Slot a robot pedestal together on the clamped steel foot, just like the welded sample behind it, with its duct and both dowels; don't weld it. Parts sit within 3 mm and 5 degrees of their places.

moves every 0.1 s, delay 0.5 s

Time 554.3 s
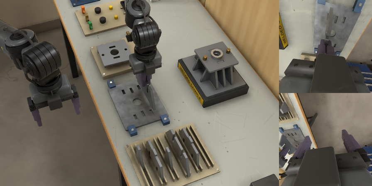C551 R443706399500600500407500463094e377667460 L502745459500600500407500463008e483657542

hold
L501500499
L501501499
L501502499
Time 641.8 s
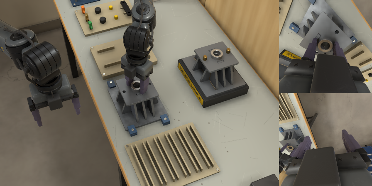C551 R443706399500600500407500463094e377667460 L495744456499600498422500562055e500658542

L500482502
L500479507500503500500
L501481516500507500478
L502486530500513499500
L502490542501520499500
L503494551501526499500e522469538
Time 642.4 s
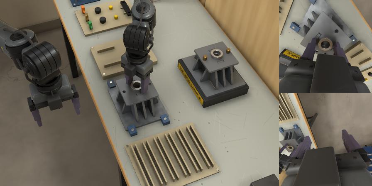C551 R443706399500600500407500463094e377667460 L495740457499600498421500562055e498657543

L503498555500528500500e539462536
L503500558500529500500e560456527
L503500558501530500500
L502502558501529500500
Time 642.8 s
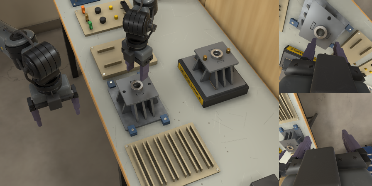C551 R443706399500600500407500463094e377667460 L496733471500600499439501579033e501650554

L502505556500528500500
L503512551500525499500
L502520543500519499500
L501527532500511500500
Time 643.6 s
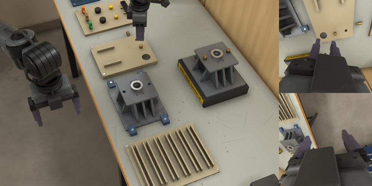C551 R443706399500600500407500463094e377667460 L498739518500600500513500599033e540620565

L500513500
L500506500
hold
L500500500
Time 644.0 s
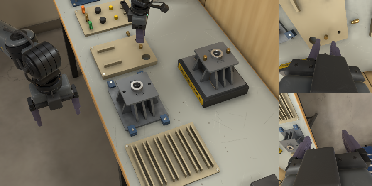C551 R443706399500600500407500463094e377667460 L498751523500600500514500599033e536625565

hold
L500501500
L501506500
L501511499
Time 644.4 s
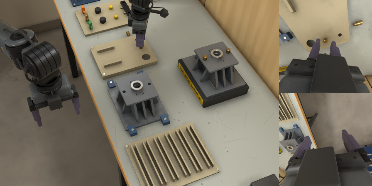C551 R443706399500600500407500463094e377667460 L498754523500600500514500599033e534627565

L500512499
L499511500
L500508501
L500505500
hold
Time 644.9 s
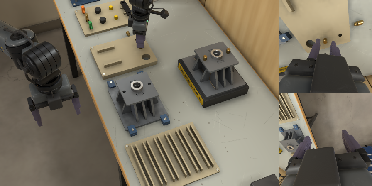C551 R443706399500600500407500463094e377667460 L499756522500600500514500599033e533629564

hold
L501500500500500500468
L501500500e497500502
hold
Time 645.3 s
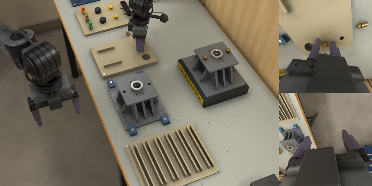C551 R443706399500600500407500463094e377667460 L498760522500600500514500599033e531631563

hold
hold
hold
hold
hold
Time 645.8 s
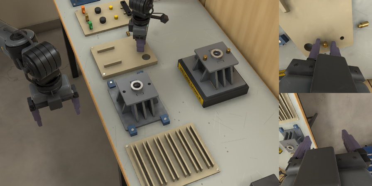C551 R443706399500600500407500463094e377667460 L498760522500600500514500599029e530631564

L500489500
L500476499
L500465496
L498458491
L496457482
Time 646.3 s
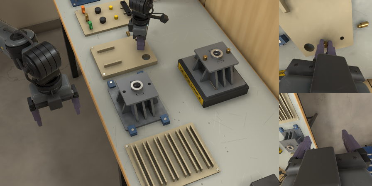C551 R443706399500600500407500463094e377667460 L498760522500600500514500599013e530631564

L494462473
L492472461500498500500
L490482452500497500500e485521496
L488492445500496500500e470535494
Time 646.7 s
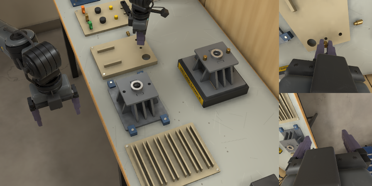C551 R443706399500600500407500463094e377667460 L498746520500600500514500599013e537623566

L487498442500495500500e458544490
L488500440500495500500e451547484
L488500441500495500500
L489500443500495500500
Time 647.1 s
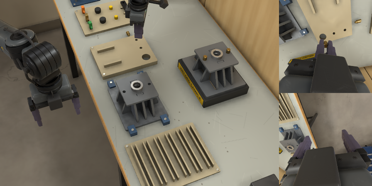C551 R443706399500600500407500463094e377667460 L496734507500600500512500599013e537625564

L489501446500495500500
L490504453500496500500
L492507461500497500500
L495510471500498500500
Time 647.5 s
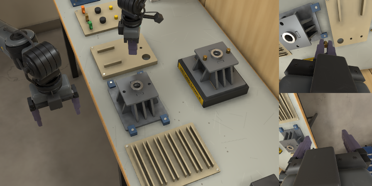C551 R443706399500600500407500463094e377666460 L490733479501600500504500600013e518644557

L496512480
L498512489
L499509496
L500505500
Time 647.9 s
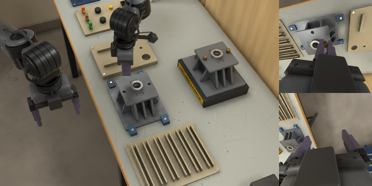C551 R443706399500600500407500463094e377666460 L486734460500600500499500600013e506657542

hold
hold
hold
L501501500
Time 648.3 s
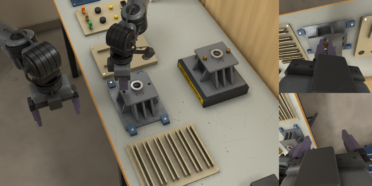C551 R443706399500600500407500463094e377666460 L484739452501600500497500600013e506660535

L501502500500499500500
L500503500
L499504500
L500505500
L501505500
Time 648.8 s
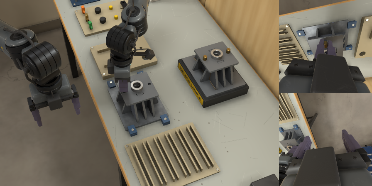C551 R443706399500600500407500463094e377666460 L484740452501600500497500600013e506660535

L500505500
L500505500
hold
hold
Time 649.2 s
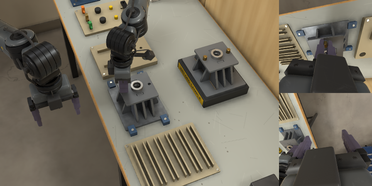C551 R443706399500600500407500463094e377666460 L484741452501600500497500600013e507660535

L500501500500500500514
hold
hold
hold
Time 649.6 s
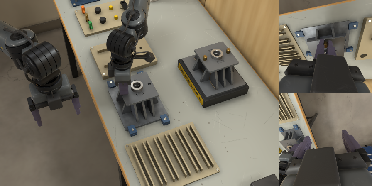C551 R443706399500600500407500463094e377666460 L484743452500600500497500600013e508660534

hold
hold
L500489500
L500479502
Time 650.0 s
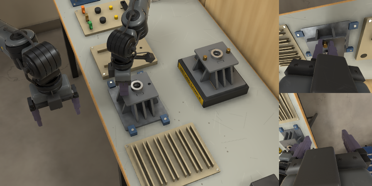C551 R443706399500600500407500463094e377666460 L484744452500600500497500600027e508660534

L499477511500497500500
L499481522500492501505
L500486537500481501500
L500491550500471501500
L500496558499465502500
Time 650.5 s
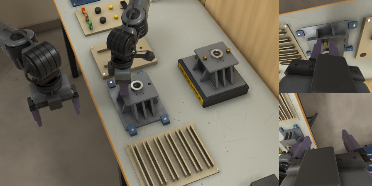C551 R443706399500600500407500463094e377666460 L485739452500600500497500600027e506660536

L499499561499462502500e518459546
L498500562499461502500e511457543
L499500562499461501500e499455541
L500500562499461501500e495454536
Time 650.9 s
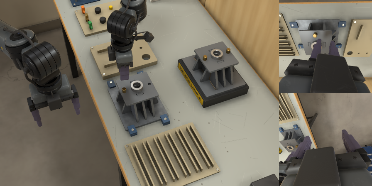C551 R443706399500600500407500463094e377666460 L484732467499600500470500595032e508652551

L500501561498461500500e510455527
L501501561498461500500e526461515
L501501561498461500500e532468507
L500503561498462500500e534477499
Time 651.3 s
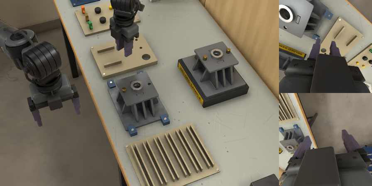C551 R443706399500600500407500463094e377667460 L484732495497600497422500562032e511633571

L499508559498464500500e528488494
L500517551499474500500e518502491
L499527541500485500500e510514489
L500534527500493500500e506524485
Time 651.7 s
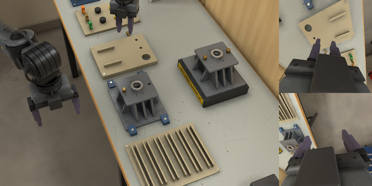C551 R443706399500600500407500463094e377667460 L484732525500600492400500500032e520615579

L500537517e502528483
L500535508e496525487
L499529504
L499520501
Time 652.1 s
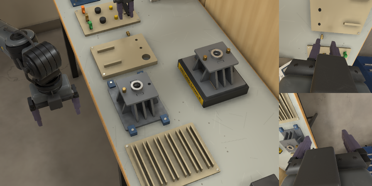C551 R443706399500600500407500463094e377667460 L484740544503600491405500468032e529615575

L500513500
L501507500
hold
hold
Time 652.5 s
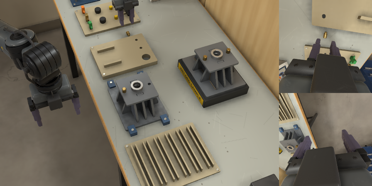C551 R443706399500600500407500463094e377666460 L484754549503600491406500466032e527626570

hold
L500505500
L500510500
L500513499
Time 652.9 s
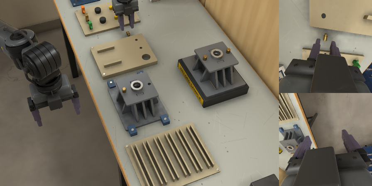C551 R443706399500600500407500463094e377666460 L484758549503600491406500466032e525628569

L500512499
L500510500
L500507501
L500505500
L500503499
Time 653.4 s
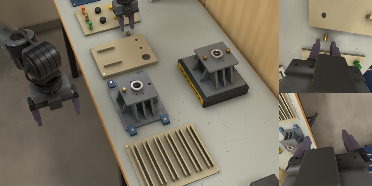C551 R443706399500600500407500463094e377666460 L484761549503600491406500466032e523630568

hold
hold
L500500501500500500469
hold
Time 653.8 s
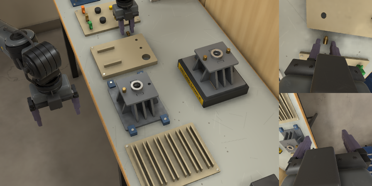C551 R443706399500600500407500463094e377666460 L484765549503600491406500466032e521632568

hold
hold
hold
hold
hold
